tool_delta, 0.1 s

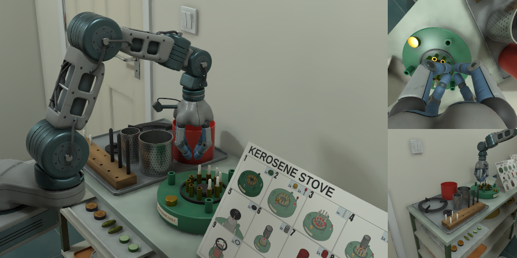R 6 600 1225, 0 100 0, 69 0 73, 15, tips 0 -17 157, 17 0 158, 0 18 157, -17 0 158. Camera 752, 1 40 92, 100 -2 0

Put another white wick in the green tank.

R555497492501500496501t500500500i500500500m500500500r500500500
